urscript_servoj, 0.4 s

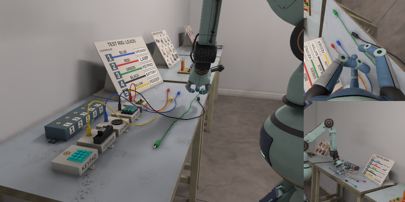R joints 27 32 135 -126 36 4, 315 -325 75, 15 -66 -73, -1 74 -67, 28, tips 0 28 102, 17 10 147, -17 10 147. Torso joints 284. Base. Camera 191 722 378, 29 -90 -33, -95 -31 0
servoj([0.4777, 0.5620, 2.3543, -2.1985, 0.6303, 0.0724])
rq_move(204)
set_thumb([0.000, 0.028, 0.102])
set_index([0.017, 0.010, 0.147])
set_middle([-0.017, 0.010, 0.147])
set_torso([0.284])
set_base([0.000, 0.000, 0.0000])

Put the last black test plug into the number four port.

servoj([0.5340, 0.6426, 2.3346, -2.3119, 0.6694, 0.0091])
set_index([0.017, 0.010, 0.146])
set_base([0.000, 0.000, 0.0001])
